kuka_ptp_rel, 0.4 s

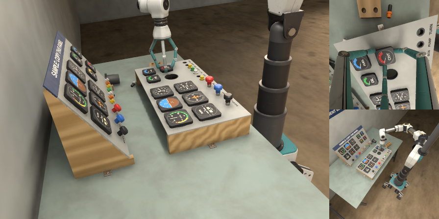R joints 69 41 -83 90 -105 82 89, 522 -135 898, 0 3 -100, -76 64 2, 63, tips 0 -37 198, 32 21 199, -32 22 200. Torso joints 460. Base. Camera 733 1030 1392, -14 -84 -53, -97 21 -8

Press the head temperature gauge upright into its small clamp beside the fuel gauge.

PTP_REL {A1 1.26, A2 5.30, A3 1.52, A4 6.01, A5 1.10, A6 0.67, A7 0.85}
GRIP(66.2)
SET_thumb({thumb_x 0.0, thumb_y -2.0, thumb_z 0.2})
SET_index({index_x 2.2, index_y 1.2, index_z 0.4})
SET_middle({middle_x -2.3, middle_y 1.8, middle_z -0.4})
SET_base({forward 0.3, left 0.0, turn_left -0.01})
